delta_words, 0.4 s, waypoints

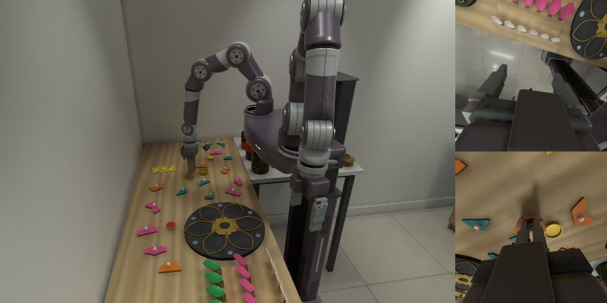R -179 720 1243, 0 100 0, 19 0 98, 12. L 201 476 593, 0 100 0, -25 0 97, 94. Base. Camera 1574, 0 45 89, 100 0 0

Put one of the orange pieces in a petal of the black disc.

R right 69 up 14 near 142 cw 8 close 4 L near 1 tipaway 0 B500500500
